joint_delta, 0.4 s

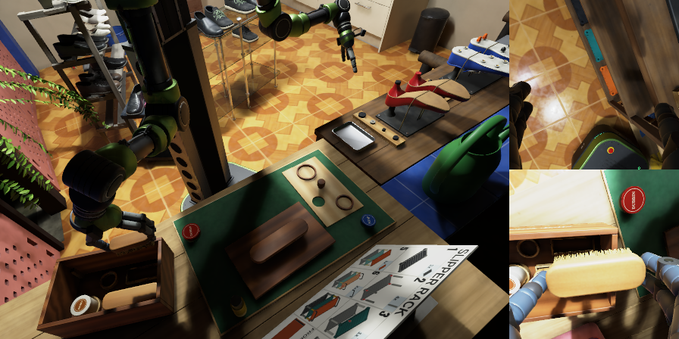R joints 65 -1 117 -31 -103 -120, 202 -571 192, 10 10 -99, 71 69 14, 93, tips 0 -54 145, 12 56 147, -12 56 147. L joints 63 15 76 50 -102 59, 402 590 88, 31 2 -95, 52 -84 15, 126, tips 0 75 145, 12 -74 147, -12 -74 147. Torso joints 697. Base. Camera 651 -657 780, -37 53 -76, 87 49 -8

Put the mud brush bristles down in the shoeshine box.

R535524443503531516485t500519500i500483501m500483501 L500500499500501500500 B500500500
